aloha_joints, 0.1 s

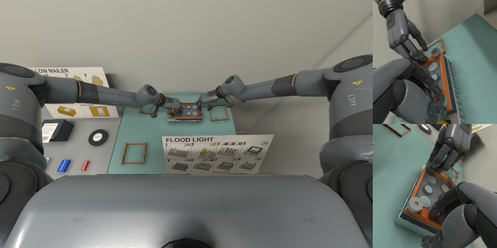R joints 77 53 -119 81 -10 26 77, 546 -111 82, 2 2 -100, 16 99 2, 32, tips 17 23 123, 26 71 125, 6 71 125, -13 40 67. L joints 73 55 -113 92 -28 13 98, 505 60 85, 3 -5 -100, -28 96 -6, 15, tips 20 -32 123, 25 -68 125, 6 -59 123, -14 -42 56. Torso joints 759. Base. Head 0 62. Camera 112 0 694, 47 0 -88, 0 -100 0
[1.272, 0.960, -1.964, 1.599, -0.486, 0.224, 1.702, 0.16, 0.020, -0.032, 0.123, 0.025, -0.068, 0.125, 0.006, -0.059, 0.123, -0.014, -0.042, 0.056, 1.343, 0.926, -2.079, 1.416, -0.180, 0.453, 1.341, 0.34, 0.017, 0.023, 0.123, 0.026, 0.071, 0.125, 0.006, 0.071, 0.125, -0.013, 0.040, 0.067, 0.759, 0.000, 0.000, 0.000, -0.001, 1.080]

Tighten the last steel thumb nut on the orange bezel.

[1.285, 0.962, -1.988, 1.623, -0.479, 0.159, 1.750, 0.00, 0.019, -0.060, 0.111, 0.023, -0.046, 0.117, 0.006, -0.052, 0.119, -0.013, -0.042, 0.056, 1.337, 0.906, -2.093, 1.398, -0.185, 0.441, 1.346, 0.37, 0.017, 0.023, 0.123, 0.027, 0.078, 0.126, 0.006, 0.070, 0.125, -0.014, 0.040, 0.067, 0.758, 0.000, 0.000, 0.000, -0.002, 1.079]
